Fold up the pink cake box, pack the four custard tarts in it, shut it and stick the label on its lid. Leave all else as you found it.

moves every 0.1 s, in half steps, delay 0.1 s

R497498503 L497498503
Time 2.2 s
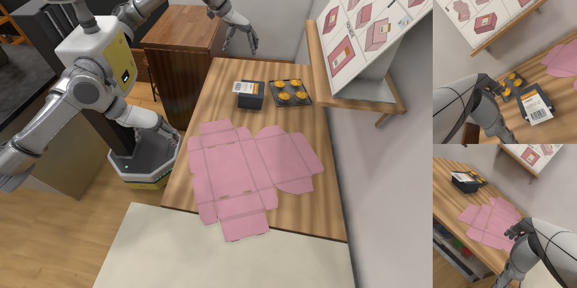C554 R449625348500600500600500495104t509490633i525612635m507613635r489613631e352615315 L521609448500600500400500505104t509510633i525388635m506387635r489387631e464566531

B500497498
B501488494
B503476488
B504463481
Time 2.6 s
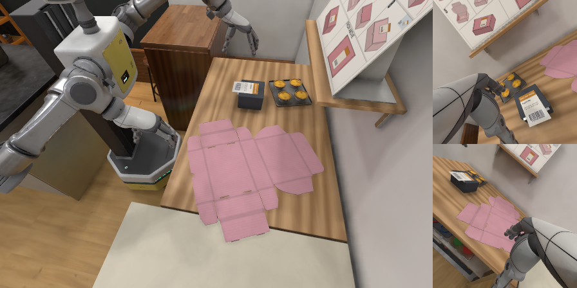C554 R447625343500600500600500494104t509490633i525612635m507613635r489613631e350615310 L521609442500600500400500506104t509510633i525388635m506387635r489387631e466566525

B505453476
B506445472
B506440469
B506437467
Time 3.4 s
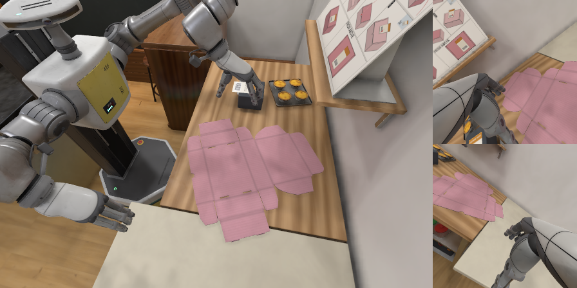C554 R425626281500600500597500477104t509490633i525612635m507613635r489613631e323615266 L513609366500600501403500523104t509510633i525388635m506387635r489387631e473566459

B504464481
B503475487
B501487493
hold
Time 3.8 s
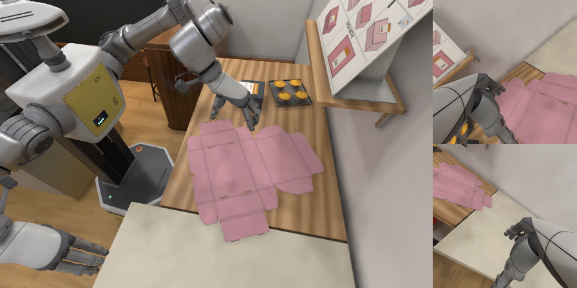C554 R417626267500600500596500473104t509490633i525612635m507613635r489613631e316614256 L509609348500600501404500527104t509510633i525388635m506387635r489387631e473566443

hold
hold
hold
hold
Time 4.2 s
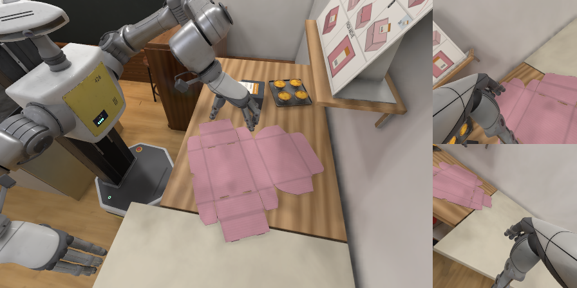C554 R417625267500600500596500473104t509490633i525612635m507613635r489613631e315615256 L509609349500600500404500527104t509510633i525388635m506387635r489387631e473566442

hold
hold
hold
hold
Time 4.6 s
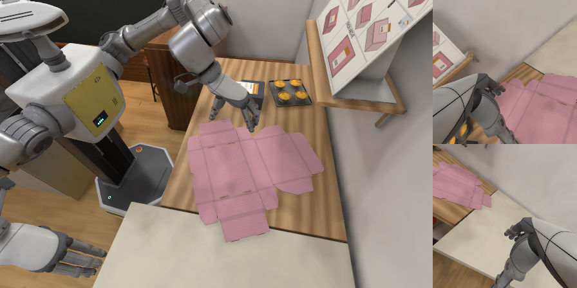C554 R417625267500600500596500473104t509490633i525612635m507613635r489613631e315615256 L509609349500600500404500527104t509510633i525388635m506387635r489387631e473566442

R499500502
Re499496502 Le502500497
hold
Re497492501 Le504494498
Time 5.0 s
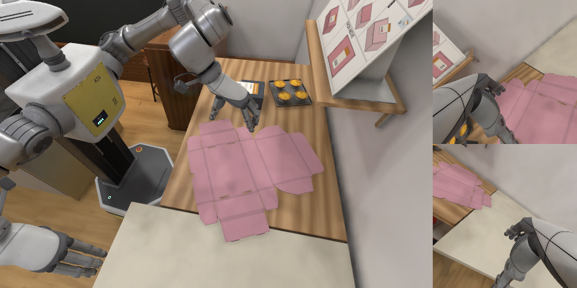C554 R417626267500600500596500473104t509490633i525612635m507613635r489613631e315614256 L509609348500600500404500527104t509510633i525388635m506387635r489387631e473565442

Re496490502 L498500503e505492496
Re495488501 Le505490496
Re495488501 Le505492496
Re493486503 L499498502e505490496
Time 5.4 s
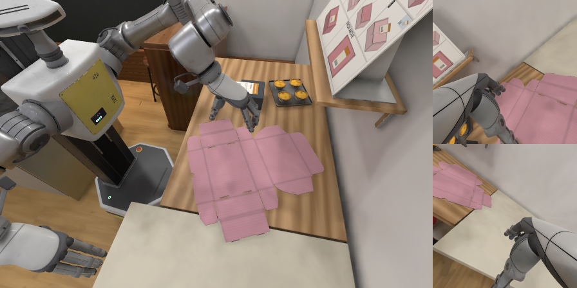C554 R417626267500600500596500473104t509490633i525612635m507613635r489613631e314612257 L509609349500600500404500527104t509510633i525388635m506387635r489387631e474563443

Re493484503 Le507488497
Re493484503 Le507486497
Re491482504 L498500503e508484498
Re491480504 Le508484498
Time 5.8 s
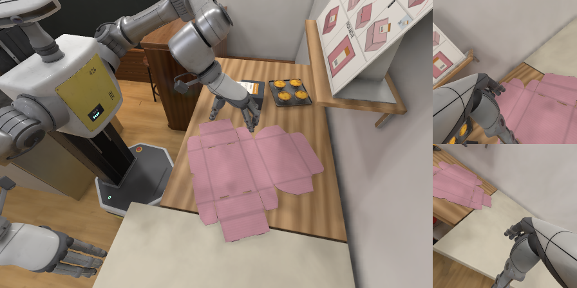C554 R417626267500600500596500473104t509490633i525612635m507613635r489613631e312609258 L509609348500600500404500527104t509510633i525388635m506387635r489387631e475560443

Re491478504 Le507484497
Re491478504 Le507484497
Re491476504 Le508482495
Re490474506 Le508480495
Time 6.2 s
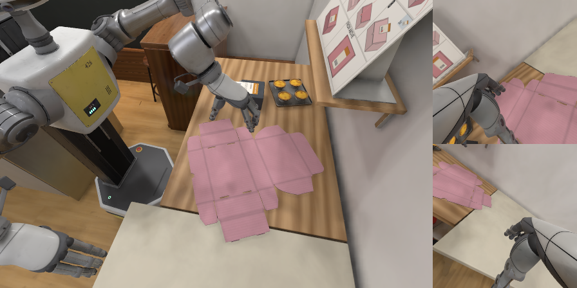C554 R417626267500600500596500473104t509490633i525612635m507613635r489613631e310605259 L509609349500600500404500527104t509510633i525388635m506387635r489387631e477556443

Re487464506 Le508480495
Re484448507 Le508480495
Re482426508 Le508480495
Re482414508 Le508480495
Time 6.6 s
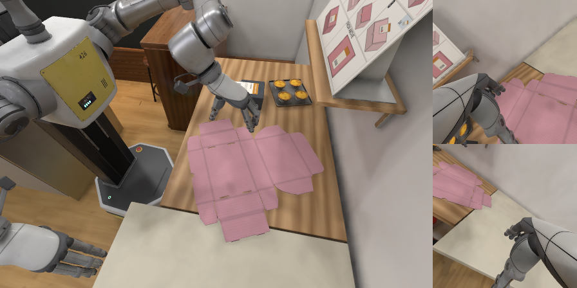C554 R417626267500600500596500473104t509490633i525612635m507613635r489613631e307594260 L509609348500600500404500527104t509510633i525388635m506387635r489387631e478551443

Re487418506 Le509480493
Re492432505 Le509480493
Re496446502 Le507478492
Re499458502 Le507480492
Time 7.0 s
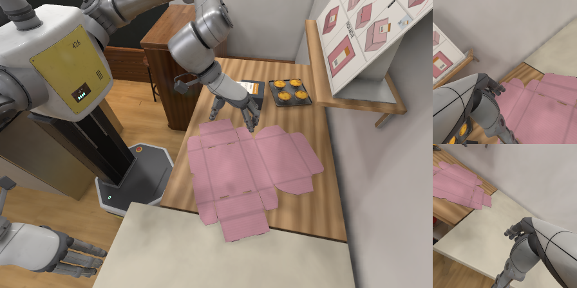C554 R417626267500600500596500473104t509490633i525612635m507613635r489613631e305583261 L509609349500600500404500527104t509510633i525388635m506387635r489387631e479547443

Re500462500 Le507480492
Re503462499 Le507478492
R496498502e503460499 Le505478491
Re504464498 Le505482491
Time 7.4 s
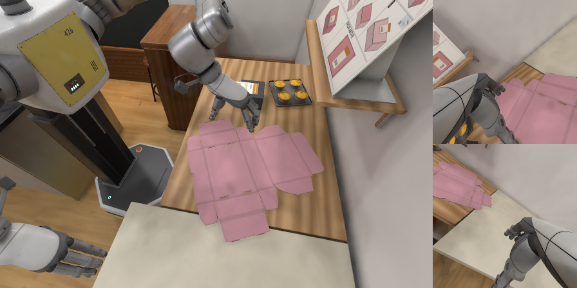C554 R417626267500600500596500473104t509490633i525612635m507613635r489613631e304572261 L509609348500600500404500527104t509510633i525388635m506387635r489387631e481541442

Re504468498 Le505484491
Re507468497 Le505482491
Re507468497 Le505480491
Re507468497 Le503480490
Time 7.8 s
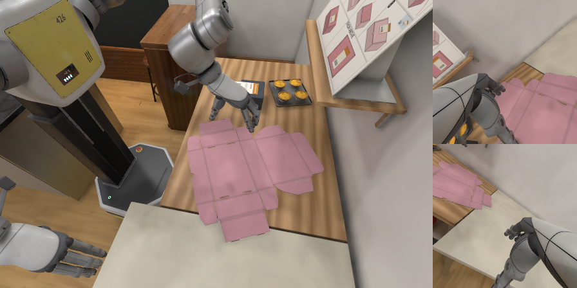C554 R417626267500600500596500473104t509490633i525612635m507613635r489613631e305566261 L509609348500600500404500527104t509510633i525388635m506387635r489387631e482537441

Re507474497 Le503484490
Re507478497 Le503486490
Re507482497 Le503484490
Re505484499 Le503486490
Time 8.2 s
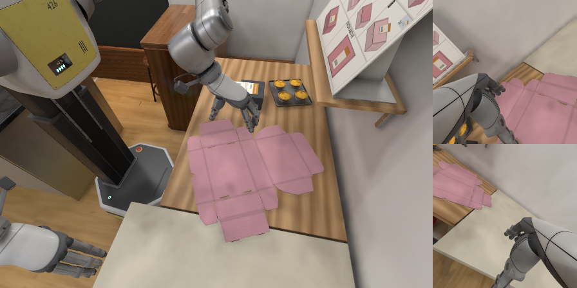C554 R417626267500600500596500473104t509490633i525612635m507613635r489613631e306561261 L509609348500600500404500527104t509510633i525388635m506387635r489387631e482533440

Re507486500 Le503486490
Re506486501 Le502484489
Re505490503 Le502482489
Re505492503 Le502484489
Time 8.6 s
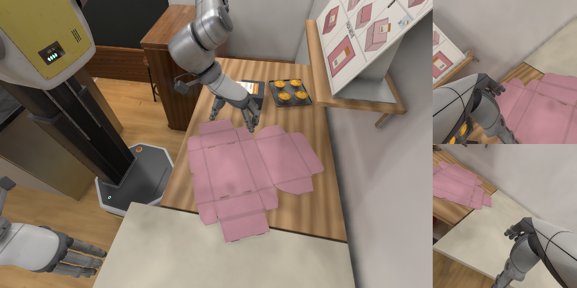C554 R417626267500600500596500473104t509490633i525612635m507613635r489613631e306558261 L509609348500600500404499527104t509510633i525388635m506387635r489387631e483529438

Re504494505 Le501486491
Re504494505 Le501488491
Re504496505 Le499488490
R498496503e504498505 L499496502e498492492
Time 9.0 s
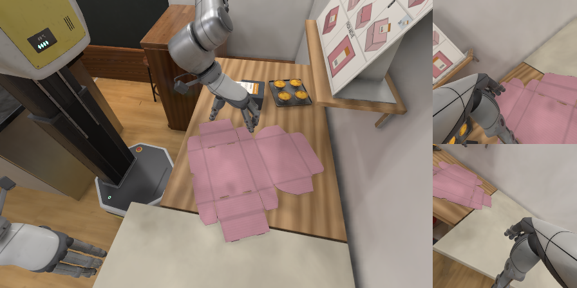C554 R417626267500600500596500473104t509490633i525612635m507613635r489613631e306557263 L509609349500600500404500527104t509510633i525388635m506387635r489387631e483525437

Re502498504 Le500494493
Re503496502 Le500494493
Re503496502 Le500494493
Re505496503 Le500494493
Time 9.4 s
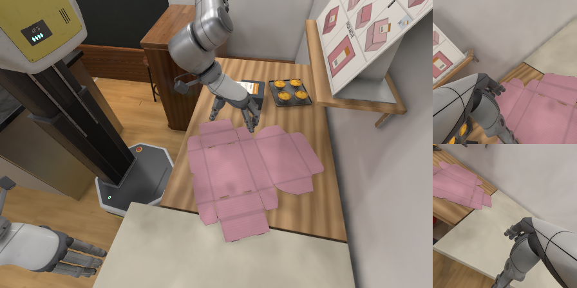C554 R417626267500600500596500473104t509490633i525612635m507613635r489613631e306556264 L509609348500600500404500527104t509510633i525388635m506387635r489387631e483524436

hold
Re503500502 Le499498495
L498498503
R499494502e504498500 Le499498495
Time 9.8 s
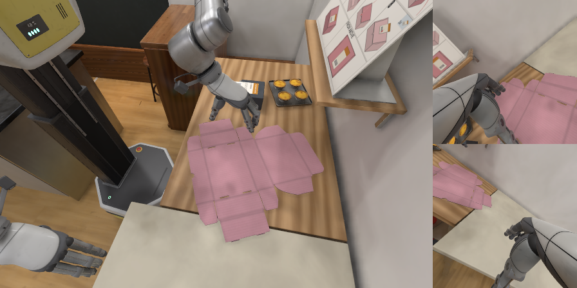C554 R417626267500600500596500473104t509490633i525612635m507613635r489613631e306556265 L509609348500600500404500527104t509510633i525388635m506387635r489387631e483522436

hold
hold
hold
R498498503
hold
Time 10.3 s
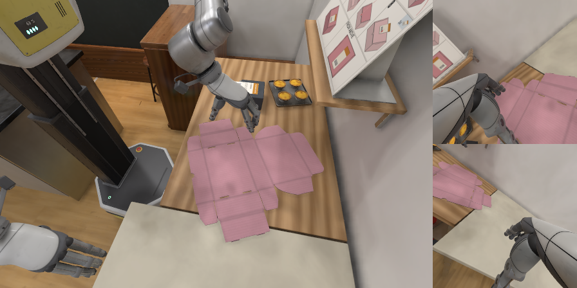C554 R417626267500600500596500473104t509490633i525612635m507613635r489613631e306556265 L509609348500600500404500527104t509510633i525388635m506387635r489387631e483522436

hold
E504501
E522505
E553511
E588519
E616525
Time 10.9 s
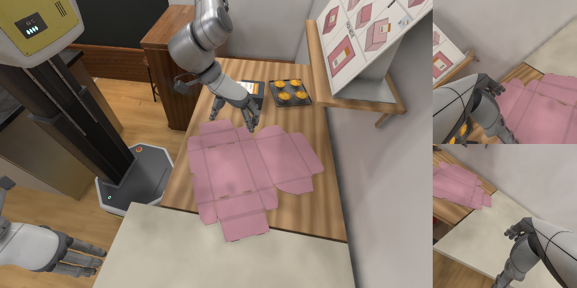C554 R417626267500600500596500473104t509490633i525612635m507613635r489613631e306556265 L509609348500600500404500527104t509510633i525388635m506387635r489387631e483522436

E631528
E629528
E612524
E579517
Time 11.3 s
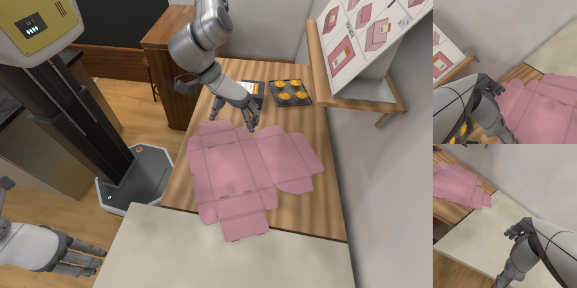C554 R417626267500600500596500473104t509490633i525612635m507613635r489613631e306556265 L509609348500600500404500527104t509510633i525388635m506387635r489387631e483522436

hold
hold
hold
hold
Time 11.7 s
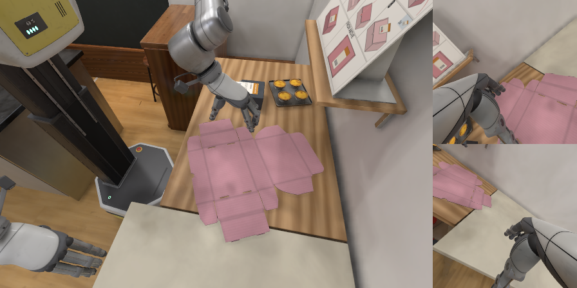C554 R417626267500600500596500473104t509490633i525612635m507613635r489613631e306556265 L509609348500600500404500527104t509510633i525388635m506387635r489387631e483522436

hold
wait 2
Rt500499500i500502499
Rt499492497i500511495m500506497r500503499
Rt498482491i500521488m500511493r500509495
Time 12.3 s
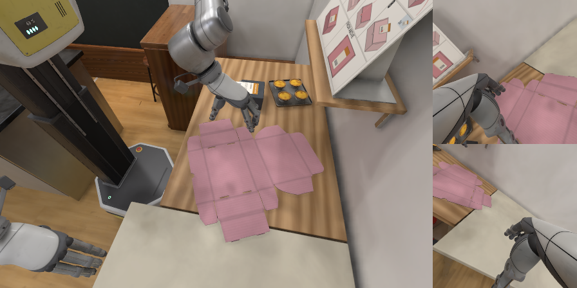C554 R417626267500600500596500473104t508488632i525616633m507614635r489614631e306556265 L509609348500600500404500527104t509510633i525388635m506387635r489387631e483522436

Rt497476485i500524482m500525482r500517489
Rt498480486i500518484m500524481r500524481
Ri500509490m500516486r500517485
Ri500505494m500507493
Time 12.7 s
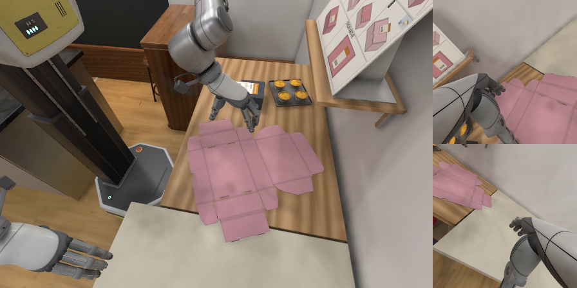C554 R417626267500600500596500473104t506464619i525640615m507641615r489638614e306556265 L509609348500600500404500527104t509510633i525388635m506387635r489387631e483522436

Rt500497496r500506495
hold
hold
Lt500497501i500497499m500499500
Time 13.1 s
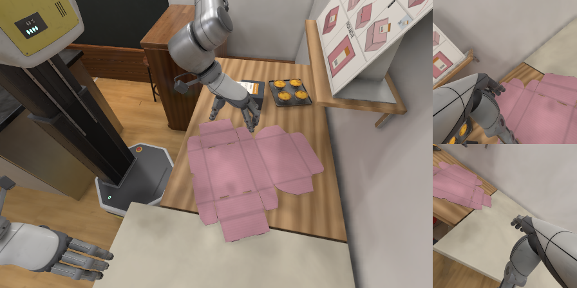C554 R417626267500600500596500473104t506461615i525642612m507643612r488643609e306556265 L509609348500600500404500527104t509510633i525388635m506387635r489387631e483522436

Lt503477505i501486494m500491499r500497499
Lt510438501i503471483m499476495r498485495
Lt517409482i503465475m499460485r495472488
Lt517416468i503470474m498464482r494466479
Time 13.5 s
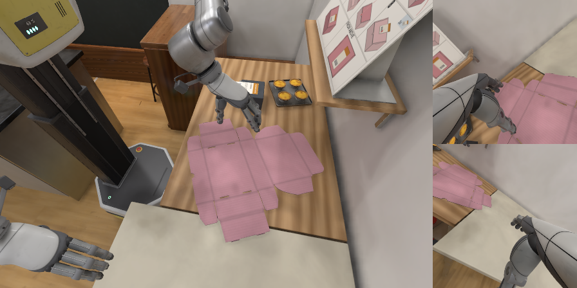C554 R417626267500600500596500473104t506461615i525642612m507643612r488643609e306556265 L509609348500600500404500527074t518451635i527362621m506361630r486370626e483522436

Lt512444466i502482482m499475482r495479485
Li501494493m499488489r497489491
Li500500499m500494493r498493493
hold
